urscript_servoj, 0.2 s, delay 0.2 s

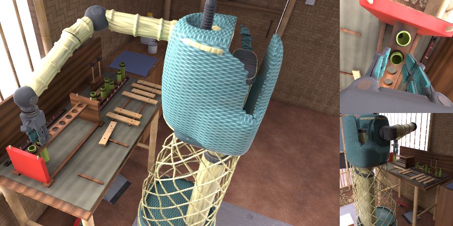R joints 98 -13 63 75 107 65 -5, 660 353 187, -1 -1 -100, 100 -5 -1, 42. Torso joints 827. Base. Camera -58 1007 1084, 16 -75 -64, -95 -28 10
servoj([1.7102, -0.2233, 1.1001, 1.3095, 1.8617, 1.1429, -0.0869])
rq_move(160)
set_torso([0.827])
set_base([0.000, 0.000, 0.0000])

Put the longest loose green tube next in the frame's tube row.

servoj([1.7923, -0.1544, 1.1307, 1.4044, 1.8981, 1.1654, -0.0820])
set_base([0.000, 0.000, -0.0002])
